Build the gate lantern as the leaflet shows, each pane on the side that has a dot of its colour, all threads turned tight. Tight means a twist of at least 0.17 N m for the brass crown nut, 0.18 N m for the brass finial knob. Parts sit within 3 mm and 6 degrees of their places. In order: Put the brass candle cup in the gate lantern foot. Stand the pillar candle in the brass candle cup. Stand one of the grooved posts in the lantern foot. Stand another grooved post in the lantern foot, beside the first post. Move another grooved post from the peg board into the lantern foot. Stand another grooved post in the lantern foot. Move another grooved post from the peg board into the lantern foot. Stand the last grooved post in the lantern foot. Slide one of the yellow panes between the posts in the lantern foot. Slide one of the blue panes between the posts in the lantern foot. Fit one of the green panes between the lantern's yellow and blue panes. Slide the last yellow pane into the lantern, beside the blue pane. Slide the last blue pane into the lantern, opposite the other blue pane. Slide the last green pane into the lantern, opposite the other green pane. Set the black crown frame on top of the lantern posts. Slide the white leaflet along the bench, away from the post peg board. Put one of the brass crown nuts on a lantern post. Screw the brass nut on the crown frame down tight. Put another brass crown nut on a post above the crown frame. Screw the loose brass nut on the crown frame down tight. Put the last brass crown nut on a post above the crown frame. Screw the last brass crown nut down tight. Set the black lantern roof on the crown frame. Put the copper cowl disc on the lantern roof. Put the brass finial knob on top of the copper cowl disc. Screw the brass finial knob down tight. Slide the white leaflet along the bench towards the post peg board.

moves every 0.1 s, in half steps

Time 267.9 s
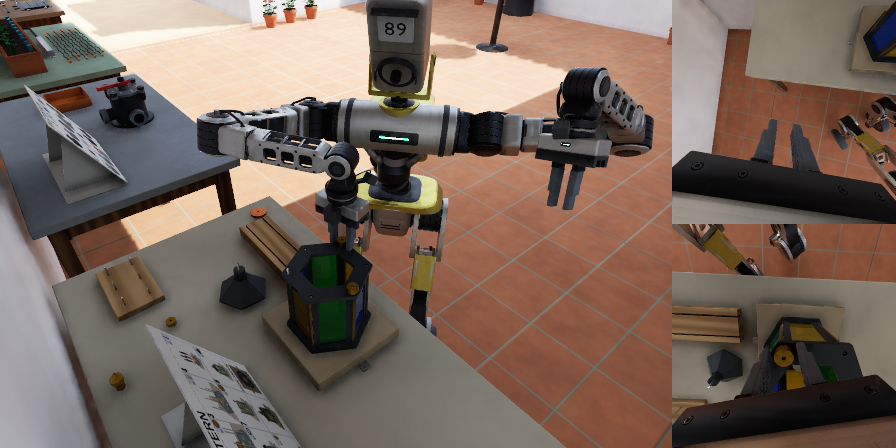C538 R499665444500600501586501449034e433608470 L602623419491592462445527579020e658612472

R500500500500388500500
R500500500500388500500
R500500500500386500500e500510498
R500500500500386500500
R500500500500412500500
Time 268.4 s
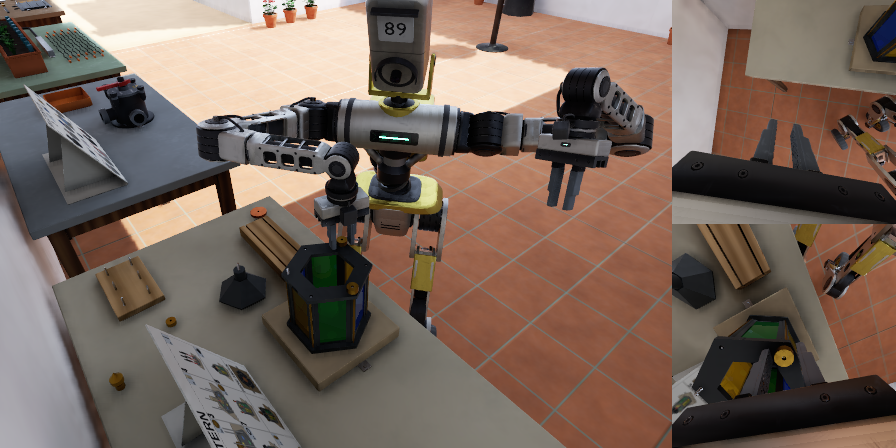C538 R499665444500600500587500550034e432611469 L602623419491592462445527579020e658612472

R500500500500456500500
hold
R500500500
hold
R500500500500500500466
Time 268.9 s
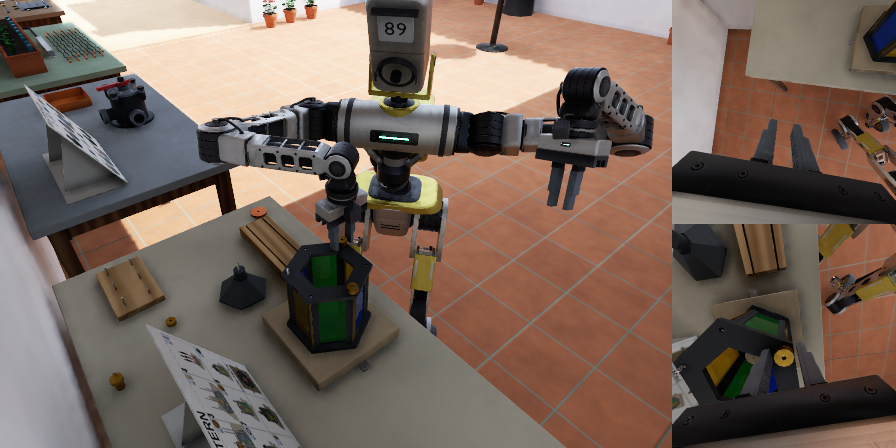C538 R499665444500600500575500566034e432612469 L602623419491592462445527579020e658612472

hold
hold
hold
R500500500500526500500
R500500500500572500500e502488502
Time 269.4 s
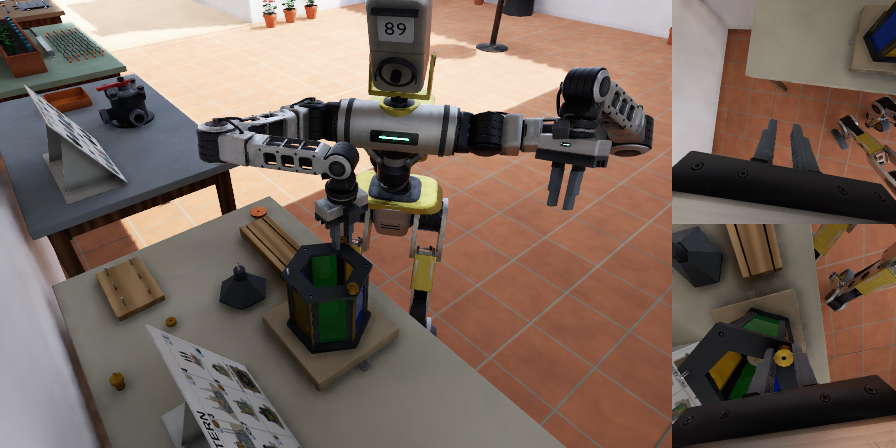C538 R499665444500600500580500560023e432612469 L602623419491592462445527579020e658612472

R500500500500602500500
R500500500500612500500
R500500500500614500500e501484504
R500500500500614500500
R500500500500614500500
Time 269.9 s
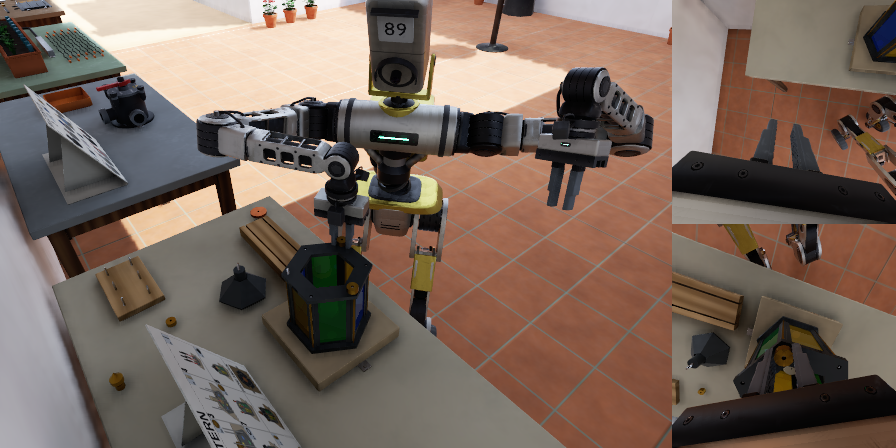C538 R499665444500600500593500464023e432608470 L602623419491592462445527579020e658612472

R500500500500614500500
R500500500500614500500e503482504
R500500500500614502500
R500500500500612502500
R500500500500612500500e505484503
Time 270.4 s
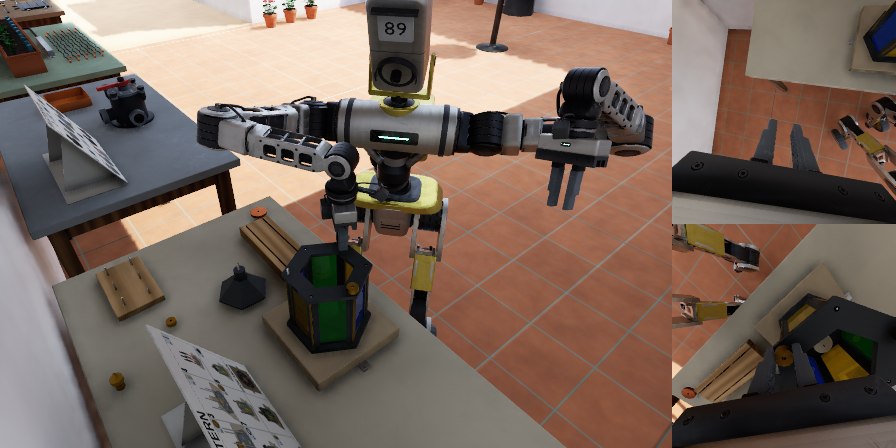C538 R499665444500600500505500400023e433604471 L602623419491592462445527579020e658612472

R500500500500614500500
R500500500500614500500
R500500500500614500500e507478505
R500500500500614502500
R500500500500614502500
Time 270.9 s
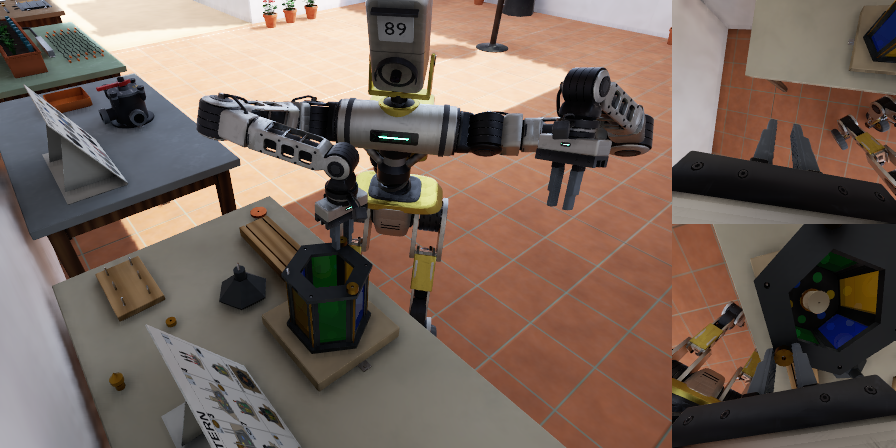C538 R499665444500600501421500438023e434599472 L602623419491592462445527579020e658612472

R500500500500614502500
R500500500498614502500e507474507
R500500500498614502500
R500500500500614502500
R500500500500614500500
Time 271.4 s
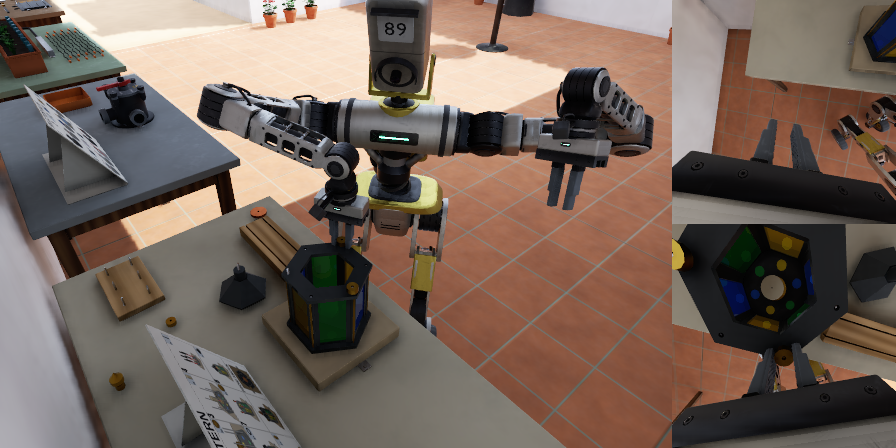C538 R499665444500600500412500548023e436594474 L602623419491592462445527579020e658612472

R500500500500614502500e513472506
R500500500500614502500
R500500500500612502500
R500500500500612500500
R500500500500588500500
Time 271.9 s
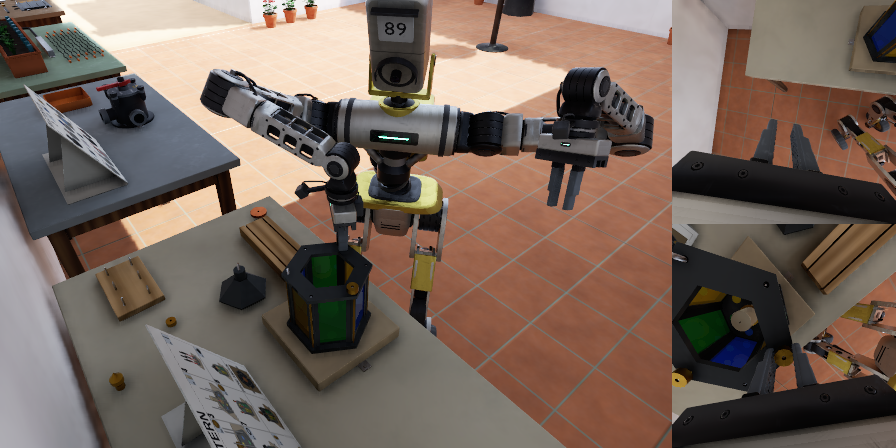C538 R499665444500600500496500600023e439587475 L602623419491592462445527579020e658612472

R500500500500544500500
hold
hold
R500500500500500500511
hold
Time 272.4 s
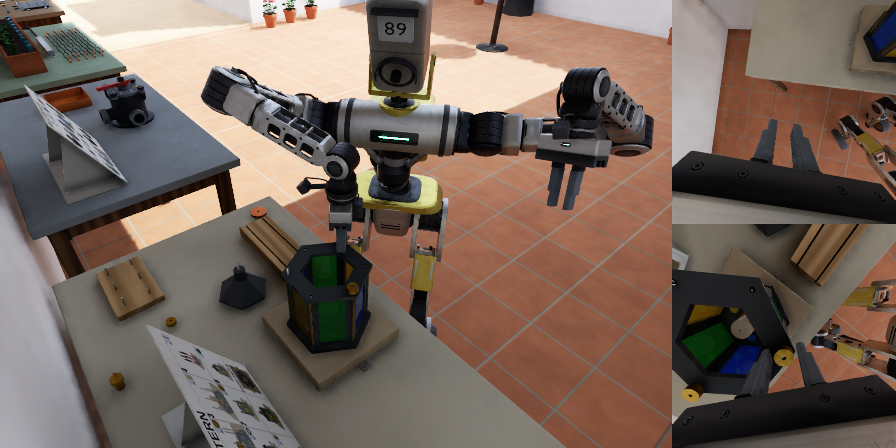C538 R499665444500600500507500600034e440586476 L602623419491592462445527579020e658612472

R500500500500492500500
R500500500500452500500
R500500500500410500500e493516495
R500500500500392500500
R500500500500388500500
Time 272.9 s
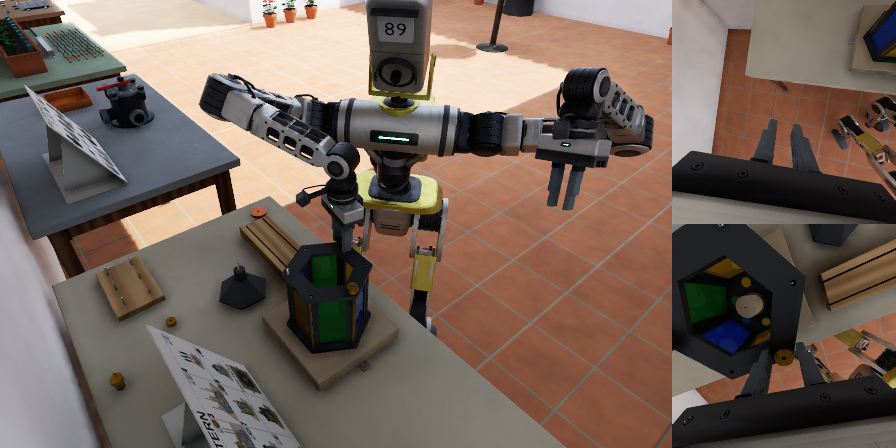C538 R500665444500600500445500584034e438589475 L602623419491592462445527579020e658612472

R500500500500386500500
R500500500500386500500
R500500500500386500500e491518496
R500500500500386500500
R500500500502386500500
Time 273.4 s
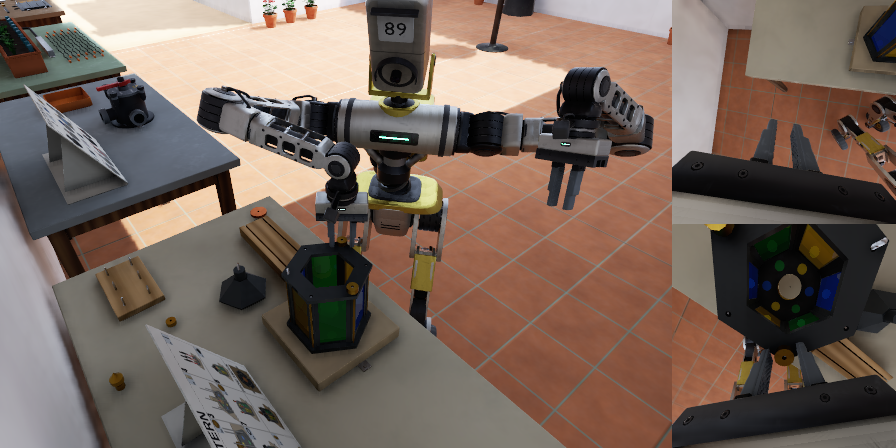C538 R500665444500600500400500493034e435595473 L602623419491592462445527579020e658612472

R500502500502388500500
R500502498500388498500e493518497
R500500500500386498500
R500498500500386500500
R500500500500386500500
